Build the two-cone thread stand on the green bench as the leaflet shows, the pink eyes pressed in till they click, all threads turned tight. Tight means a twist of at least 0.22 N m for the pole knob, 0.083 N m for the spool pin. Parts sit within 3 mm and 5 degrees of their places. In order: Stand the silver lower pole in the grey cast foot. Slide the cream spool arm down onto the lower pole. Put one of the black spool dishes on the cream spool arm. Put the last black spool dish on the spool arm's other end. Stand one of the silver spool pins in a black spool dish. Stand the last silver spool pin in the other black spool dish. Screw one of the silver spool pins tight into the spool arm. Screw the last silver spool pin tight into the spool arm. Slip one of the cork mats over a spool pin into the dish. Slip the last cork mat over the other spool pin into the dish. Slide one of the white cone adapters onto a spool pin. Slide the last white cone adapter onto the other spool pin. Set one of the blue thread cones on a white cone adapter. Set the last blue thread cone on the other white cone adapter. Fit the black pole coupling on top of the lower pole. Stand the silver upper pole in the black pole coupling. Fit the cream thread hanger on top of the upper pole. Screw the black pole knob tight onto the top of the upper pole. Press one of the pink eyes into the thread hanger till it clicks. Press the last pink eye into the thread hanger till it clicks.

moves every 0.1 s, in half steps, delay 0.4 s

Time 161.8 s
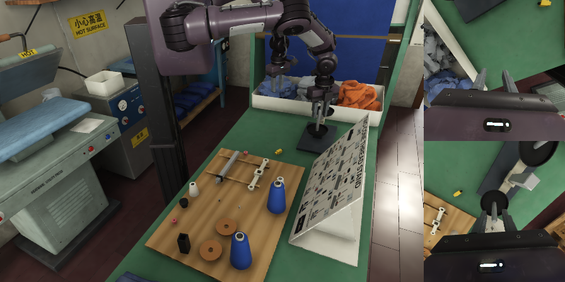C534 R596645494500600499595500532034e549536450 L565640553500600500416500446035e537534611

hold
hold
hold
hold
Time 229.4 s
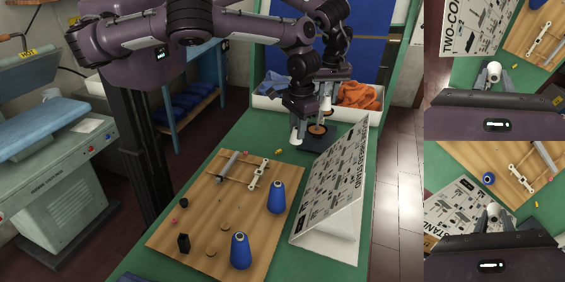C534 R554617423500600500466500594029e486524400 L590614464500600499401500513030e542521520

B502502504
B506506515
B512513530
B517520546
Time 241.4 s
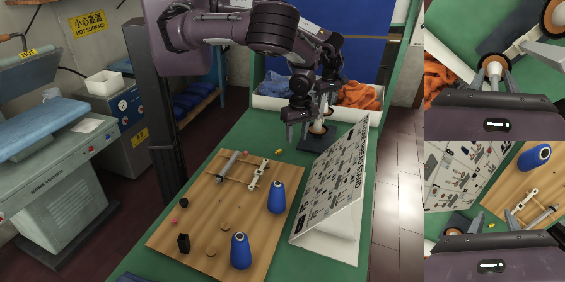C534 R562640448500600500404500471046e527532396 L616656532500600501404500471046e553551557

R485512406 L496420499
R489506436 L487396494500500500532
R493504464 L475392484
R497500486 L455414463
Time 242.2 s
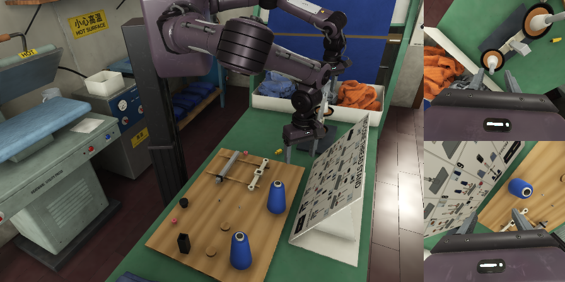C534 R559643426500600501404500471078e512536383 L615637530500600501404500471046e554536566

L412500406
L411502409e502500446
L412504411e498488437
L425528423
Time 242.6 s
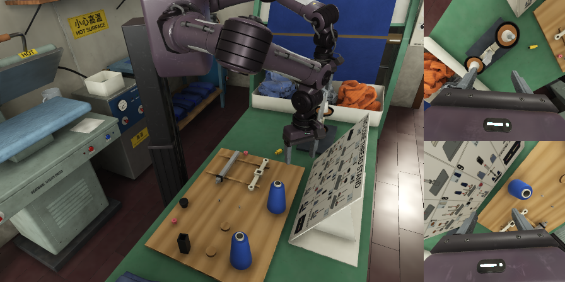C534 R560643425500600500404500471078e511536383 L600628515500600501404501471078e553532566

L444568446
L468590471
L488586491
L496564501
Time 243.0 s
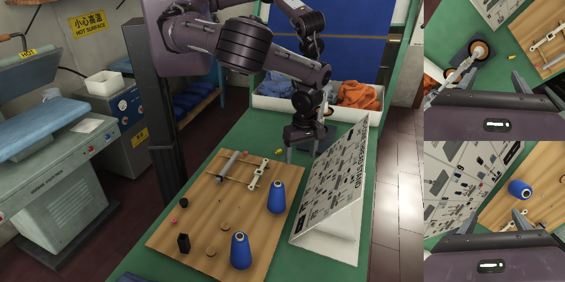C534 R560643425500600500404500471078e511536383 L579629491500600500404500471078e554531556

R497498503 L499538504
L497516503
hold
hold
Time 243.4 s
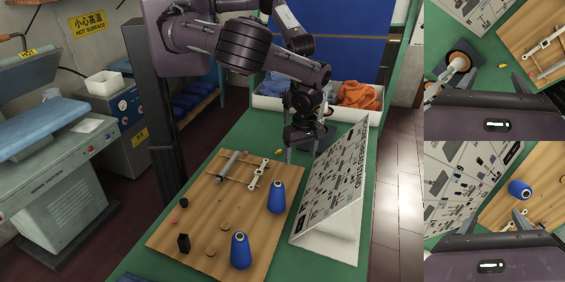C534 R560643425500600500404500471078e512536383 L571646483500600500404500471078e553541547

hold
hold
hold
L499498503
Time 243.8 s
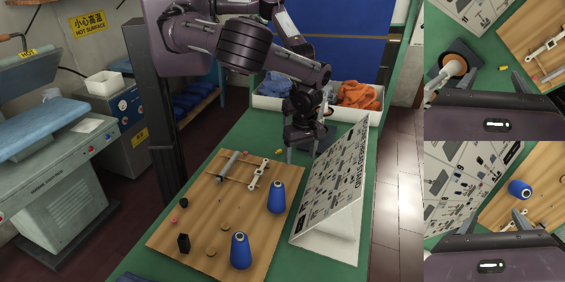C534 R559643425500600500404500471078e511536383 L571651483500600500404500471078e553545546

R498498505 L501498502
hold
R499498503 L499498503
hold
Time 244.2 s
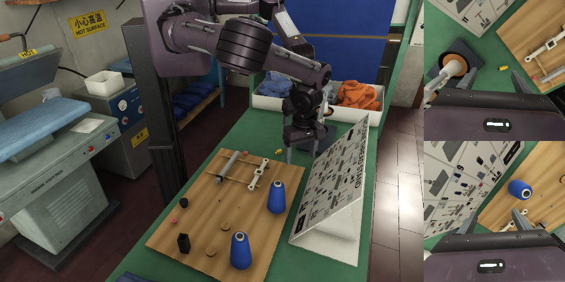C534 R560643425500600500404500471078e512536383 L571651483500600500404500471078e553545546

hold
hold
B499496492
B498489477
B496481460
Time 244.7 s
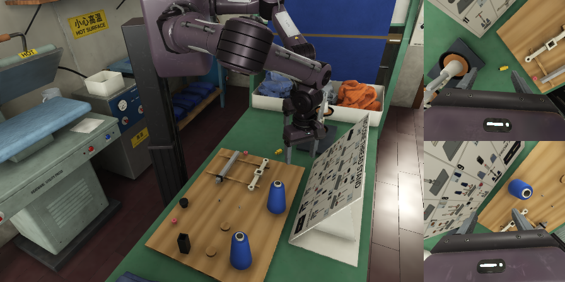C534 R560643425500600500404500471078e512536383 L572651483500600500404500471078e553545546

B494474447
B493470438
B492467433
B491467432
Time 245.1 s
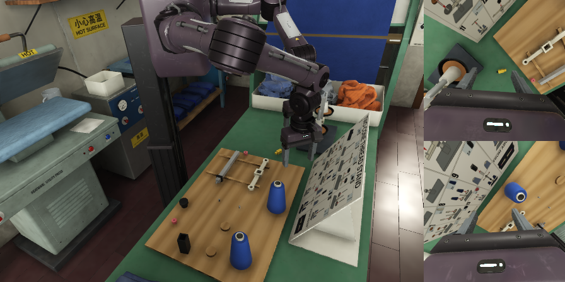C534 R557643421499600500404499474078e508536380 L571651479500600499403500474078e553545541

B492469435
B493473442
B495478454
B497485468
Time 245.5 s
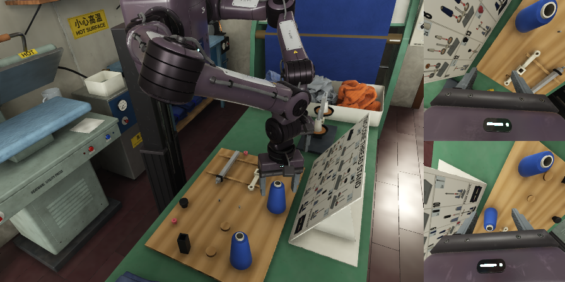C534 R532644387500600500400500494078e480536360 L557651440500600500400500495078e554545511

B499493485
hold
hold
hold
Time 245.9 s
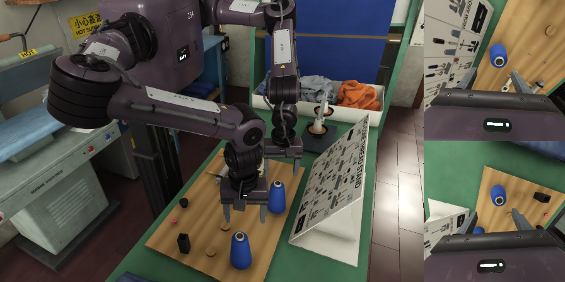C534 R508643366500600501401500510078e450536347 L542651415500600500401500511078e550545482

hold
hold
hold
hold
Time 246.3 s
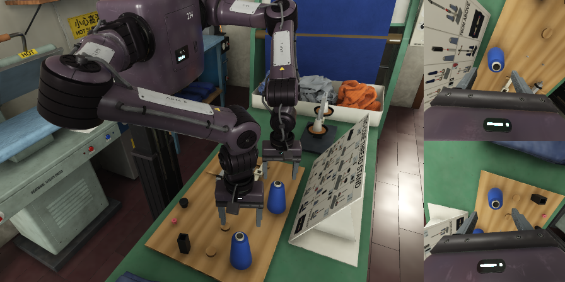C534 R507643365500600500401500512078e446536346 L542651414500600500401500512078e549545478

hold
L500498506
hold
hold
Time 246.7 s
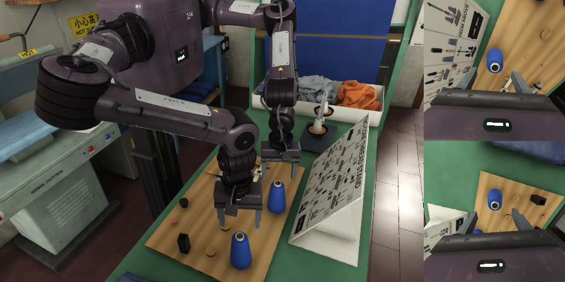C534 R506643364500600500401500512078e446536345 L540651412500600500401500512078e549545478

hold
hold
R499504503
R497534503e508528499
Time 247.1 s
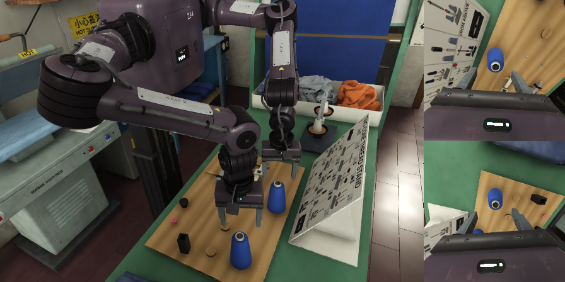C534 R507643365500600500401500512078e446536345 L541651413500600500401500512078e549545478

R494568502 L501506502
R494584500500502500500 L497540497
R496580499497502499500 L493574494
R496572499 L492580496500502500500
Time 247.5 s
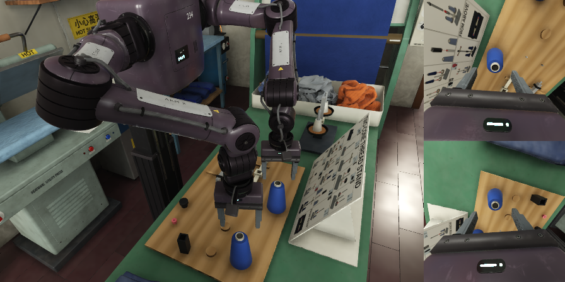C534 R507645365500600500401500512078e446536345 L540651413500600500401500512078e549545478

R497558503 L496568499
R499538503e511532507 L499544503
R499520503e501524504 L499522504
R497506503 L499506504
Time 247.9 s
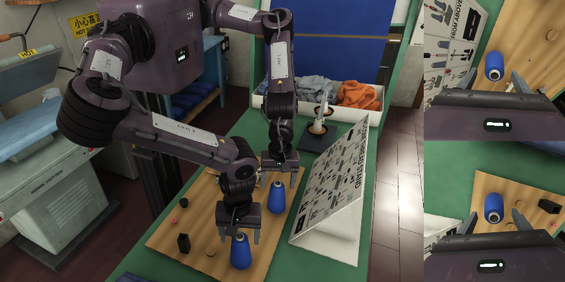C534 R506663364499600500401500513078e450545346 L540662412500600500401500512078e546550475

hold
hold
R501498502500500500460 L499498503500500500460
R499498503500500500460 L499498503500500500460
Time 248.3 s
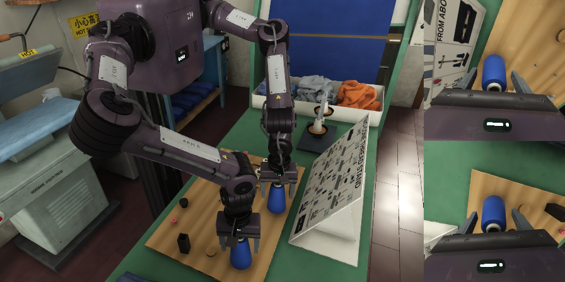C534 R505670364500600500401500513078e452551347 L540671411500600500401500513078e543557473

R499498503500500500460 L499498503500500500460
L499498504500500500460
R499498503500500500460 L499498504500500500460
R497498503500500500460 L499498504500500500490
R499498503500500500490 L499498503500500500490
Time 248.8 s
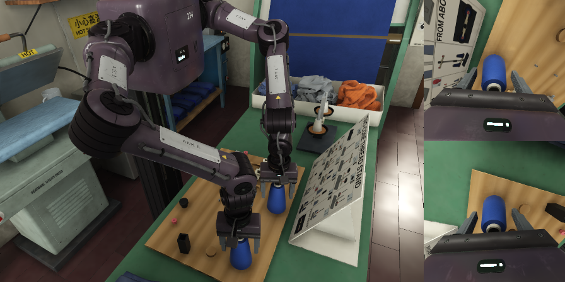C534 R506670364500600500401500513078e452551347 L540671411500600500401500513071e542557473

R499498503500500500490 L499498503499500498490
R499498503500500500490
hold
hold
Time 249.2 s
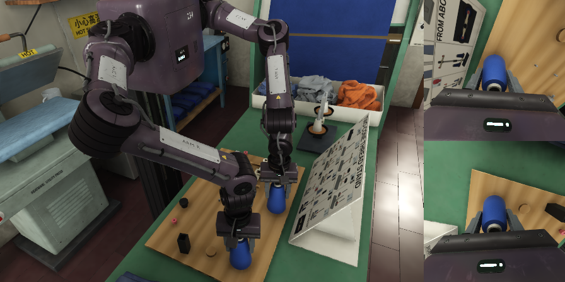C534 R505670364500600500401500513053e452551347 L540671411500600500401500513052e542557473

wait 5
L497500503
R496498501
hold
hold
hold
R499490503 L497492503
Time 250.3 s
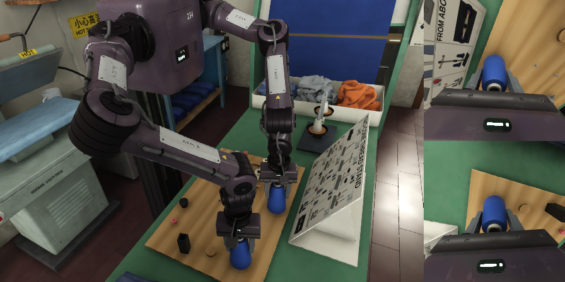C534 R505670364500600500401500513053e452551347 L540671411500600500401500513052e542557473

R499478503 L498480505
R501452502 L501456515
R499426504 L503434531
R499400504 L508424563
R499384504 L510424590
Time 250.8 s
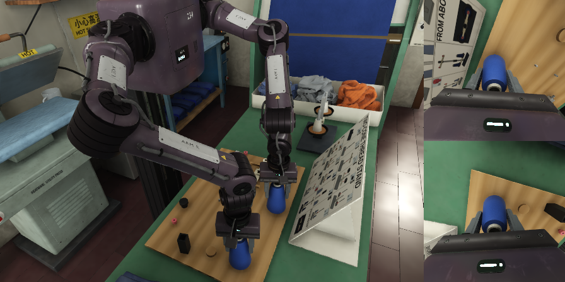C534 R505670364500600500401500513053e451551347 L539670411500600500401500513052e543557473

R499376504 L511426600
R499376504 L512426602501500502500
R499378503e481456501 L511426600
R498380501e491440503 L511428600e519446598
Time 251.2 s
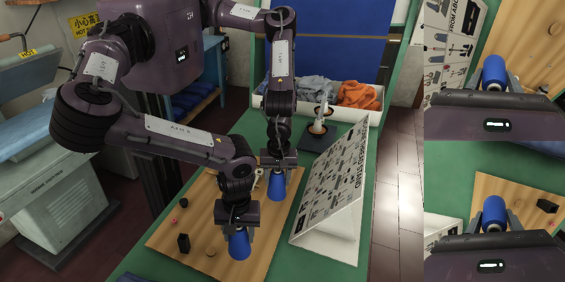C534 R505655364500600500401500513053e446545345 L541658418501600500401501513052e551548481

R498378501e495426508 L511428600
R499376503e494418513 L511426600
R499376504e496418518 L510428603
R499376504e494412525 L513428604
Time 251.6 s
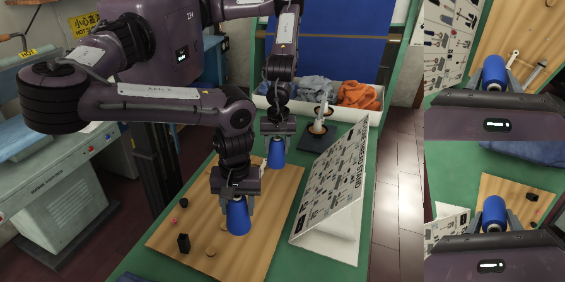C534 R505629364501600500401501513053e438536345 L543642440500600499401500513052e560536503

R503378508e498406535 L520428601
R510380511e506408540 L531430591
R527388526e526420542 L561448556
R546404543e547424547 L594470519e488476509
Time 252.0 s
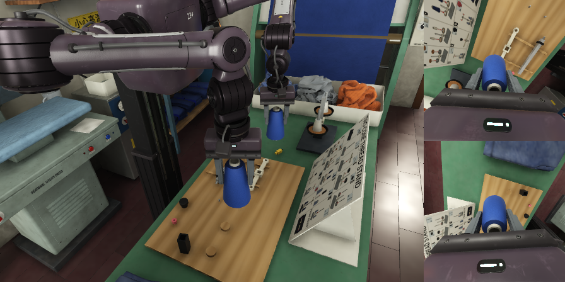C534 R505602364500600500401500513053e435520347 L546626461500600499401500513052e560525527

R568434558e566426557 L613492482503498501500e507474461
R583462570e582442555 L612504457e521488435
R586484579e590466548 L592510456e521500435
R584494584e593482545 L568508464e515502448
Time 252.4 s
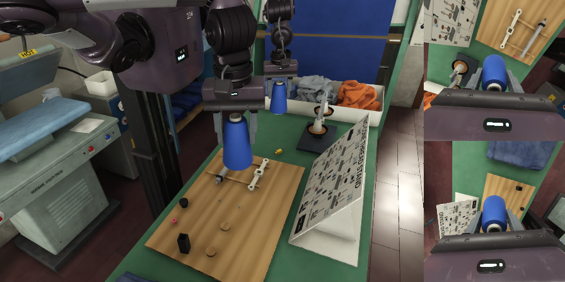C534 R508576367500600500401500513053e435501355 L554612479500600499401500513052e553520549

R580498586e590486554 L539504479
R580496586e587484570 L518500491
R582496585e590492576 L504498499
R586500584e591506575
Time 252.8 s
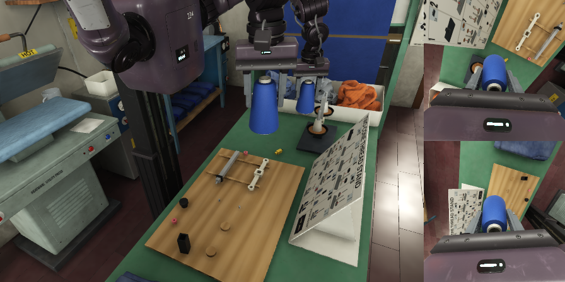C534 R525567382499600499401499513053e452488367 L577612472499600500401499512052e556517539

R587508581e590520576
R586520577e586530579
R573546567
R559572555
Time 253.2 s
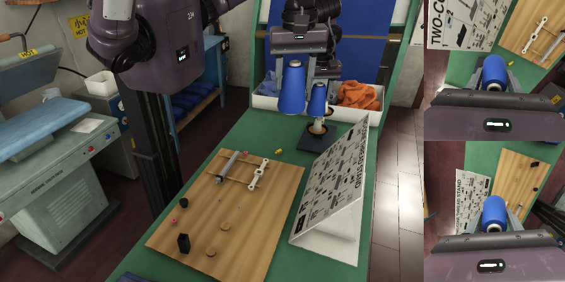C534 R544566400499600499401499513053e470485381 L583613469500600500401500512052e557517534

R536596534
R516610513
R503618501
R496616495
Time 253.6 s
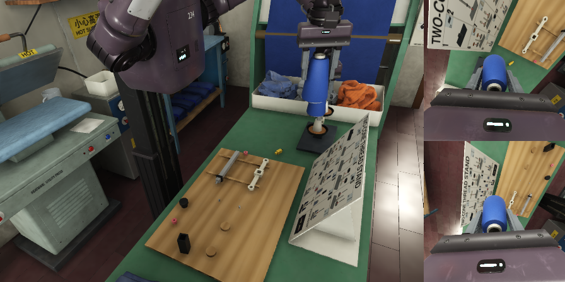C534 R561570416499600500401499513053e489491398 L584613469500600500401500512052e557517534

R494600496499498498500
R495578498
R496548499
R495524498
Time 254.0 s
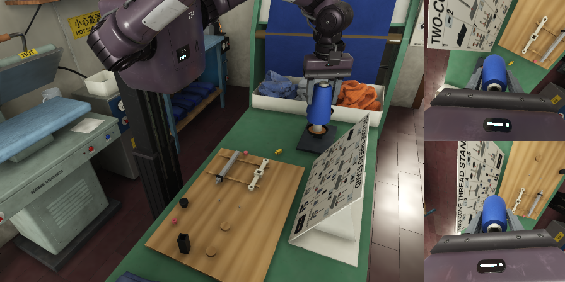C534 R569595423499600500401499513053e499504399 L584613469500600500401500512052e557517534

hold
hold
R497498497 L497498497
hold
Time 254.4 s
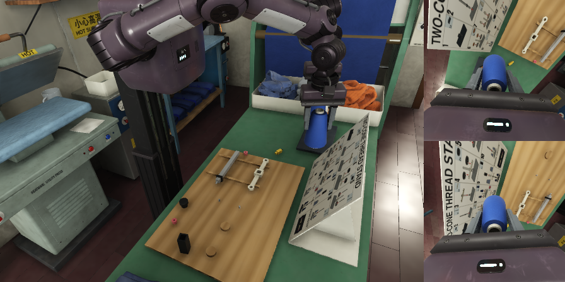C534 R569613423500600500401500512053e503514397 L584613469500600500401500512052e557517534

hold
hold
R493498498 L493498498
R492498496
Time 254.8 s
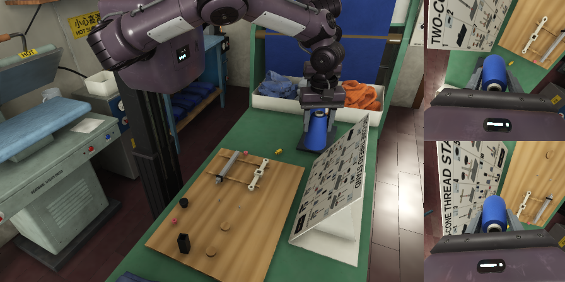C534 R569614422500600500401500512053e503514396 L584613469500600500401500512052e557517534

hold
hold
hold
hold
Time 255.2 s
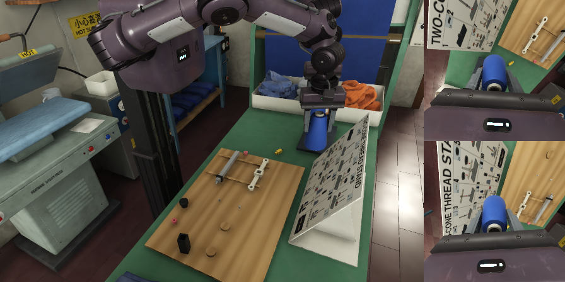C534 R569614422500600499401500512053e503514396 L584613469500600500401500512052e557517534

B500501503
B501507513
B502514529
B503522545
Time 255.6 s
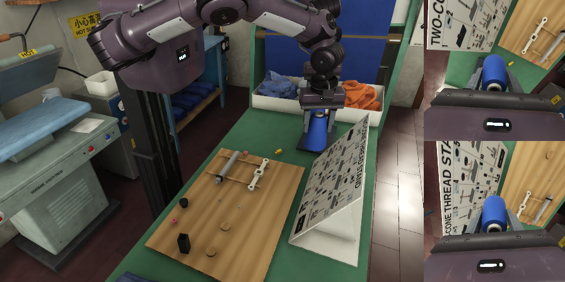C534 R569614422500600500401500512053e503514396 L583613469500600500401500512052e557517534

B504528557
L502500512 B504532565
B504533568
B504533567
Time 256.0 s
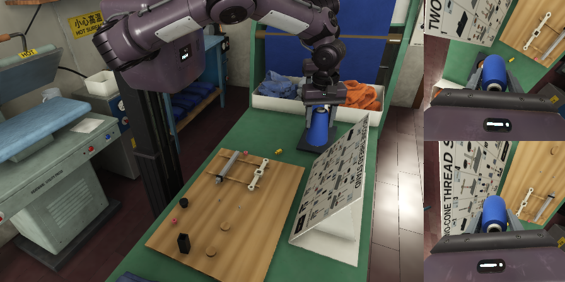C534 R573614431500600500400500506053e508514401 L585613479500600501400500506052e557517541

B504530562
R492496490 B503525553
B502519540
B501512525
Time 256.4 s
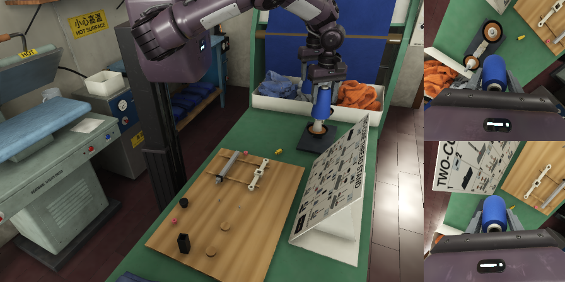C534 R588614472500600499401500486053e528514426 L591613520499600500401499487052e550517572

B501504510
hold
hold
hold
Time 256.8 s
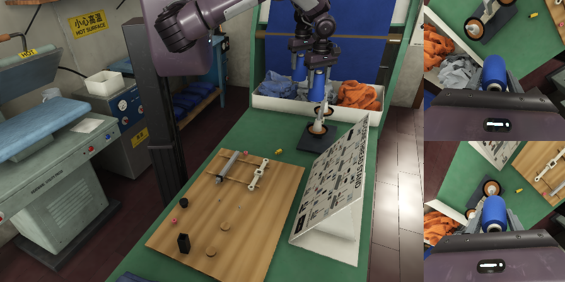C534 R593614501500600499404500472053e542514448 L588613550500600499404500472052e539517597

hold
hold
hold
hold
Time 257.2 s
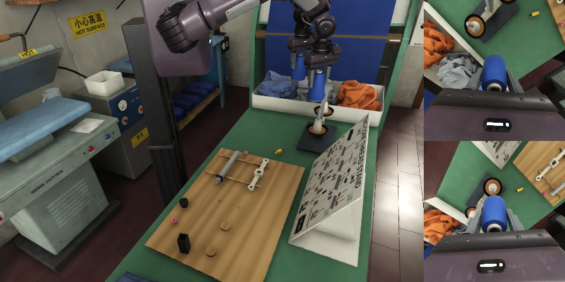C534 R593614501500600500404500471053e543514451 L588613549500600500404500472052e538517599

hold
R498500494
R498514501 L497498497
R498530505 L496498501
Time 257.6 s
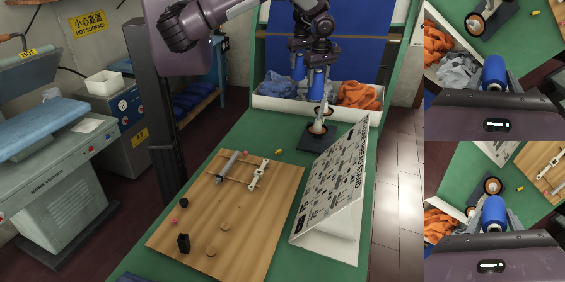C534 R593614503500600499404500471053e543514452 L588613551500600500404500471052e538517600

R498526505
R499514503502500499500
R497506499
hold
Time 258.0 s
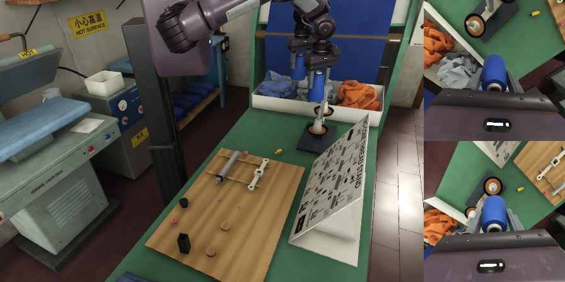C534 R593617502500600500404500471053e543515452 L588613550500600500404500471052e538517600

R497498497
hold
hold
hold
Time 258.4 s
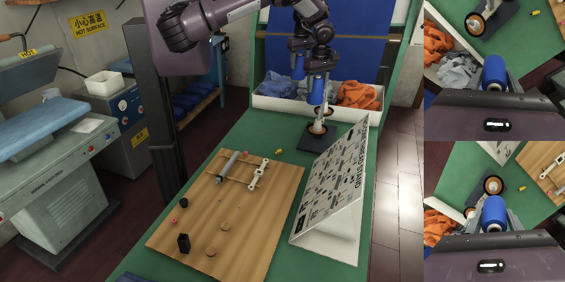C534 R594620503500600500404500471053e544518453 L588613551500600500404500471052e538517600

R497498497
R497498492
R504498471498500501500
R511498449496500499500
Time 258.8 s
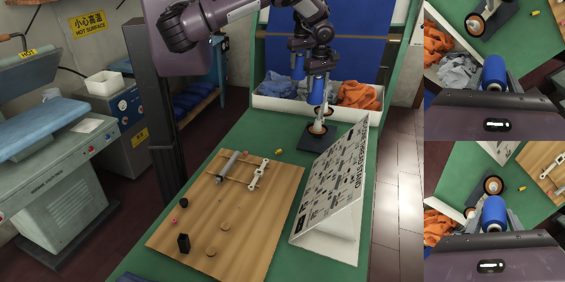C534 R594620503500600500404500471053e544518453 L588613551500600500404500471052e538517600

R512504451
R507514466497500499500e507522489
R500520483
R496524495
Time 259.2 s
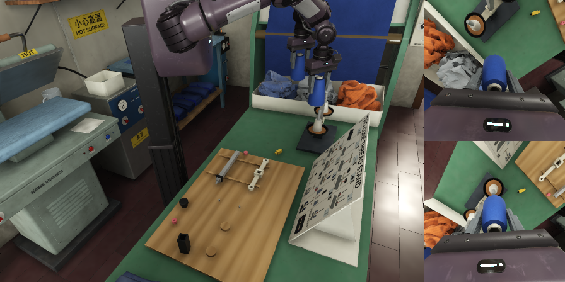C534 R595620500500600499404500471053e544518452 L588613551500600500404500471052e538517600

R497536499
R497550499
R497558499e510558509
R497558497
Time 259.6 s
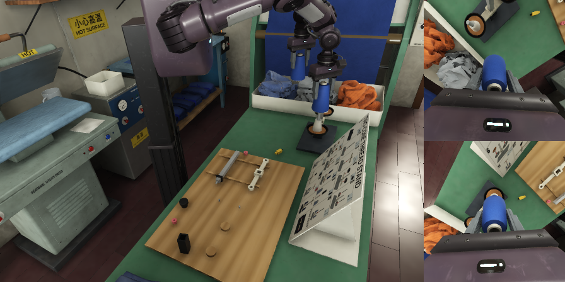C534 R596624494500600497404500471053e545521448 L588613550500600500404500471052e538517600

R496560495
R497554499e503554514
R496538499e502546510
R495520498
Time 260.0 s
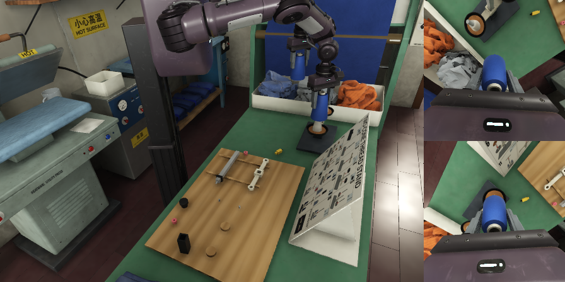C534 R597636494500600497404499471053e547529450 L588613551500600500404500471052e538517600

R497506497
hold
hold
hold
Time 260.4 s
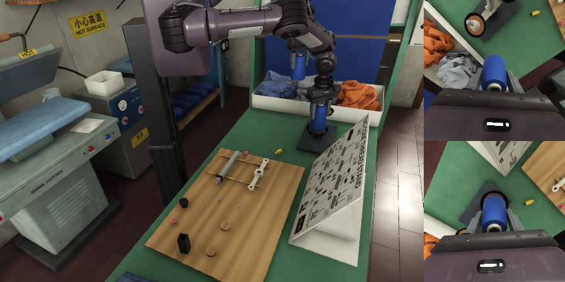C534 R597646494500600497404499471053e548539451 L588613551500600500404500471052e538517600

R497500497500500500527
hold
hold
hold
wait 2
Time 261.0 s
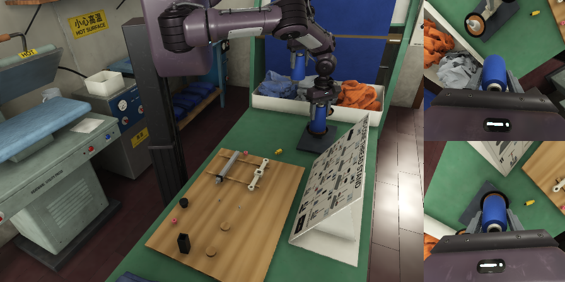C534 R597647494500600497404500471053e548540451 L588613551500600500404500471052e538517600

hold
hold
R496496499 L502498495
R496486499 L531506480
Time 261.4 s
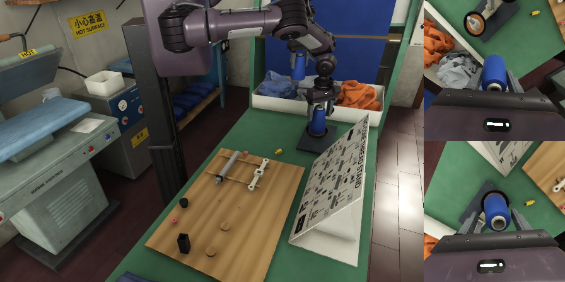C534 R597647494500600497404500471080e548540451 L588613551500600500404500471052e538517600

R497470497 L562512465
R500446494 L576516457
R498426488 L574516458
R482440464 L560512465
R467468433 L542506476501500497500
